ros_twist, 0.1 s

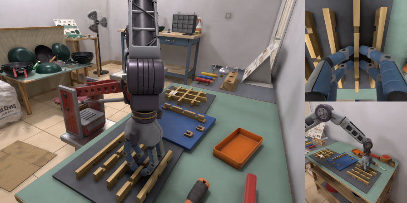R 682 -557 33, 0 0 -100, 100 2 0, 7, tips 18 -10 147, 18 13 147, -18 13 147, -18 -12 147. Base. Camera 878 -882 406, -43 80 -43, 87 49 4

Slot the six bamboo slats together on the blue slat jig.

twist: {linear: {x: 0.000, y: 0.000, z: 0.007}, angular: {x: 0.00, y: 0.00, z: 0.00}}
gripper: {position: 0.005}
thumb: {thumb_x: 0.000, thumb_y: 0.035, thumb_z: -0.011}
index: {index_x: 0.000, index_y: -0.028, index_z: -0.012}
middle: {middle_x: 0.000, middle_y: -0.010, middle_z: -0.010}
ring: {ring_x: 0.000, ring_y: 0.015, ring_z: -0.013}
cmd_vel: {linear: {x: 0.000, y: 0.000}, angular: {z: 0.00}}
